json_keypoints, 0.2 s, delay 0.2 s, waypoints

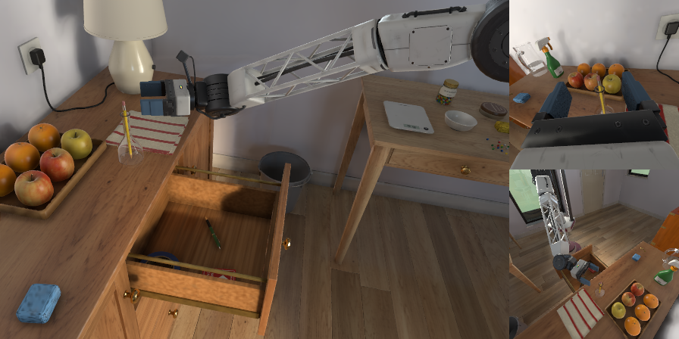R 1069 642 426, 38 92 0, 92 -38 0, 83. Camera 277 945 874, 59 -51 -62, -59 -80 10
{"arm": {"points": [1023.2, 531.0, 426.2, 1021.4, 661.5, 426.2, 1116.3, 622.4, 426.1]}}

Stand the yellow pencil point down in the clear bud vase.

{"arm": {"points": [990.8, 477.8, 464.9, 982.7, 610.4, 464.1, 1088.3, 567.9, 464.6]}}
